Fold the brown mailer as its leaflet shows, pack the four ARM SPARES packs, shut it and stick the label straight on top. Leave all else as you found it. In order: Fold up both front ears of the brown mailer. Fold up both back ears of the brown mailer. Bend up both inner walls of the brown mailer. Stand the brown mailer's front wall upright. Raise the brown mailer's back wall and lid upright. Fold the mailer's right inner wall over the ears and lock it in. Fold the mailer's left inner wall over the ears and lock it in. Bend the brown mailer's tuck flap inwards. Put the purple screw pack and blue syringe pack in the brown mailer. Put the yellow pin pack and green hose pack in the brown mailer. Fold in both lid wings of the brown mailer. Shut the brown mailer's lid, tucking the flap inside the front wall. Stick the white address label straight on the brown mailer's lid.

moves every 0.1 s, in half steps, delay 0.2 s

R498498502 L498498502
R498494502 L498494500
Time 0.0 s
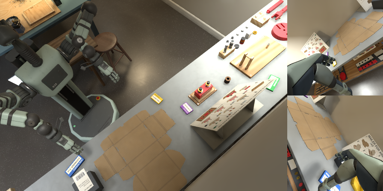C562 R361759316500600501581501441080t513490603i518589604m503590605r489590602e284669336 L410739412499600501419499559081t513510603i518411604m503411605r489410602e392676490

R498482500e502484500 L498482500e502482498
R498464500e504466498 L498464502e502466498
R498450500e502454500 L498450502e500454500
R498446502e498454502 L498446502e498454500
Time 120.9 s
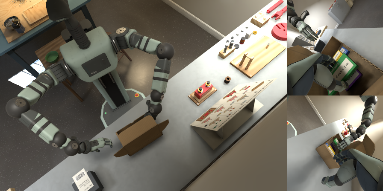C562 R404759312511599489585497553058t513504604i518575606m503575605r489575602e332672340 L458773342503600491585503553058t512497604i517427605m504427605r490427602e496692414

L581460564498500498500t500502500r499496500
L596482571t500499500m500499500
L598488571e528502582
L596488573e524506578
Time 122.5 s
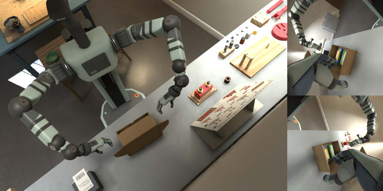C562 R409750309529594484562494578047t513510604i518569606m503569605r490571602e335672340 L492750362502594466597506522051t512493605i517430605m504429605r489429602e506679446

R526458479481442474500t500501500i500497500m500498500 L509458469467558493500i500502500m500501500
R528470481483446476500t500504500 L505470467471554493500t501492499i500504499m500503499
R533502485488464485500t500499500 L498500464481536496500t500499500i500501500m500501500
R537532488495482494500 L492532461494518499500t500497500i500503500m500502500
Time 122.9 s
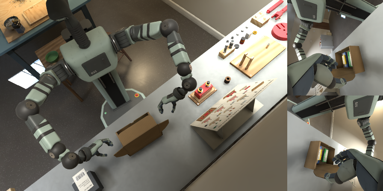C562 R415741304553584489523498597039t513514604i517566606m503567605r490566603e342676337 L494740354487584447598502478041t512487605i517433605m504434605r489434602e503676437

R540550494500492500500 L488552461500508500500t500502500i500500501m500499500
R538550496500494500500 L486552465500504500500t500502500
R524532500 L490532481498502500500i500499500
hold
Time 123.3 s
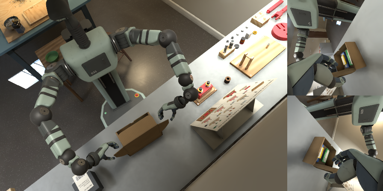C562 R423748301557582494509501600039t513513604i517565606m503566605r490566603e352686334 L493747345480582446594499465038t513485604i517435605m504435605r489434602e500681425

R497498506 L496498504
hold
L498498502
hold
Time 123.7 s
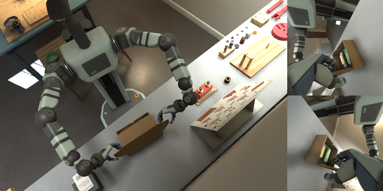C562 R426750301558582495508501600039t513513604i517565606m503566605r490566603e355690334 L492750344480581445593499464040t513487604i517435605m504434605r489434602e499684422

hold
R498498502500504500500t500503500i500496500m500497500r500496500 L498498502500496500500t500497500i500503500m500503500r500504500
R496496504500508500500t500505500i500494500m500495500r500495500 L498498502500492500500t500495500i500505500m500505500r500505500
R496496504500510500500i500494500r500495500 L498496502500492500500r500505500
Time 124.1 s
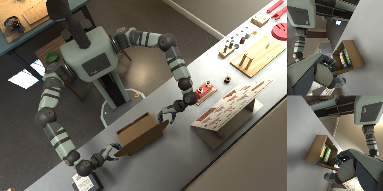C562 R426751301558582494508501600039t513513604i517565606m503566605r490566603e355690334 L492750343480581445593499465040t513487604i517435605m504434605r489434602e499685422

R496498504500508500500t500504500i500494500m500495500r500494500 L496498502500492500500t500496500i500505500m500504500r500505500
R498500504500508500500t500504500i500494500m500495500r500494500 L496498502500492500500t500496500i500505500m500504500r500506500
R498500502500510500500t500504500i500494500m500495500r500494500 L498498500500490500500t500496500i500505500m500504500r500506500
R498498504500510500500t500504500i500493500m500495500r500494500 L498498500500490500500t500496500i500505500m500504500r500506500
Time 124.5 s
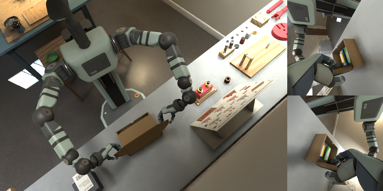C562 R425750301557582491515501599027t513518604i517557606m503560605r490559603e354688334 L492749343483581444595499470029t513482604i517441605m504440605r489441602e500684424

R496498504500508500500t500504500i500493500m500495500r500494499 L498498502500490500500t500496500i500505500m500504500r500506500e498494500
R496498504500508500500t500499500i500493499m500495500r500499499 L496496502500492500500t500501500i500505500m500504500r500501499e498494500
R496498504500510500500t500499500i500493499m500495500 L496496502500492500500i500505500m500504500r500500499
R496498504500510498500i500494500m500495500 L496498502498490500500i500505500m500504500
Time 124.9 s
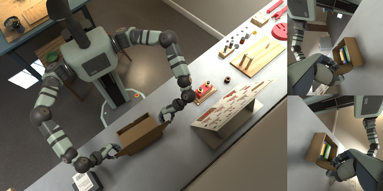C562 R425750301556582487521501598017t513522605i517549606m503553605r490553603e352686334 L492749343487582444597499477020t512479605i517447605m504445605r489446603e501683425

R497500506500510498500m500495500 L496498504498490500500i500505500m500504500
R497498508498508500500i500497500m500495500 L495498507500492500500i500505500m500504500
R495498511500510500500t500504500m500500499r500501500 L493498509500490500500i500506500m500505500
R494500523500520500500t501511498i500495498m500499499r499500500 L482498516500480500500m500505500
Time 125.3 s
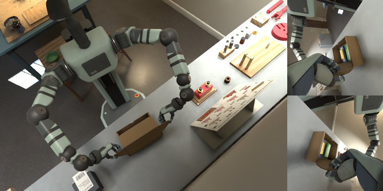C562 R425750302556581483528501596013t512520605i518543606m503548605r490555602e349684334 L492749343491581442599499483017t512481605i517453606m504450605r489445602e501682428

R494500537500530498500t502517496i499492497m500497498r500499500 L470498523500470500500m500505500
R497498549498536496500t503519495i499491496m500495498r500498499 L458498524496464500500m500505500
R503498552495540494500t502515495m500494497r500497499 L454498521492462501500t501489498i500504498m500500499
R513498547495542492500t501514496i499494497m501492497r500499500 L455500511492458499500t502481496i499507497m500500498r500501500
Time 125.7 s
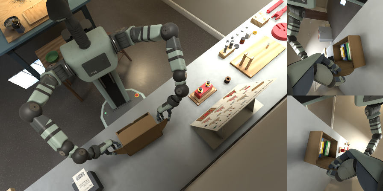C562 R424751306553581474543500590004t512525604i517537604m503548605r490555602e344677336 L488749346500581442600499499015t512484605i517458605m504455605r489445602e503679434

R520500542495546492500i499493497m501495498 L454500503490452499500t502477494i499509496m500502498r500502499
R528500537493556493500t501514496i500492496m500499500e495482511 L453500493490444497500t501483495
R530500535491564493500t501515495i501490495r500499500 L452500487490436497500i500506497r500502500
R531500533491566491500m500499500 L456498484488434497500i500507496m500502499r500501500
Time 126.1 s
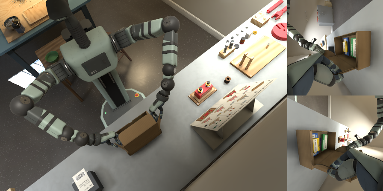C562 R427751314545578456570501572000t512527604i515538604m504541603r490553602e338670340 L480750348520577440595500531002t513474603i517463603m504457604r489446602e505677443

R531502529491560489500t500513495 L458500484487438495500t501487496i499508496m500502499
R525508532486548485500m500499500r500499500 L459508490481452492500t501486496r500501500
R518516534480532482500t500513496 L460516498475468490500
R502524536478514480500 L467524513473488489500m500502500
